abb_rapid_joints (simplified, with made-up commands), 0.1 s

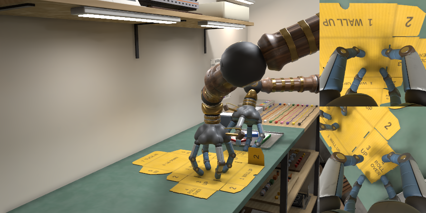R joints 60 52 -89 88 78 -76 116, 674 -219 40, 0 49 -87, -1 -87 -49, 81, tips 0 -50 179, 49 0 179, 0 51 179, -49 0 179. L joints 27 69 -104 84 70 -75 16, 690 68 19, 0 1 -100, -70 71 1, 73, tips 0 48 178, 43 0 177, 0 -44 177, -44 1 177. Torso joints 478. Base. Camera 202 1202 472, 52 -84 -17, -85 -53 -3
T_ROB_R: MoveAbsJ [60.0,51.6,-89.5,88.3,77.9,-75.6,115.8], v10, fine, tool0;
T_ROB_R: g_MoveTo 81.1;
T_ROB_R: Set_thumb [0.0,-49.6,178.6];
T_ROB_R: Set_index [49.5,0.0,178.9];
T_ROB_R: Set_middle [0.2,51.1,178.6];
T_ROB_R: Set_ring [-49.4,0.0,178.9];
T_ROB_L: MoveAbsJ [27.2,69.1,-104.2,83.5,69.7,-75.1,16.2], v10, fine, tool0;
T_ROB_L: g_MoveTo 73.0;
T_ROB_L: Set_thumb [0.0,48.4,177.8];
T_ROB_L: Set_index [43.3,0.2,176.8];
T_ROB_L: Set_middle [0.0,-44.2,176.6];
T_ROB_L: Set_ring [-44.4,0.6,177.3];
Set_torso [478.3];
Set_base [0.0,0.0,0.0];

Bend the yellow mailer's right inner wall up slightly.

T_ROB_R: MoveAbsJ [59.8,51.4,-89.2,88.1,78.4,-75.5,115.3], v30, fine, tool0;
T_ROB_R: g_MoveTo 80.0;
T_ROB_R: Set_thumb [0.0,-49.8,178.6];
T_ROB_R: Set_index [49.8,0.0,179.0];
T_ROB_R: Set_middle [0.4,49.8,179.2];
T_ROB_R: Set_ring [-49.8,0.0,179.0];
T_ROB_L: MoveAbsJ [27.4,68.5,-104.6,83.3,69.0,-73.9,16.1], v40, fine, tool0;
T_ROB_L: g_MoveTo 79.0;
T_ROB_L: Set_thumb [0.0,48.7,178.6];
T_ROB_L: Set_index [48.8,0.1,178.7];
T_ROB_L: Set_middle [0.0,-48.9,178.5];
T_ROB_L: Set_ring [-48.5,0.4,178.9];
Set_torso [477.2];
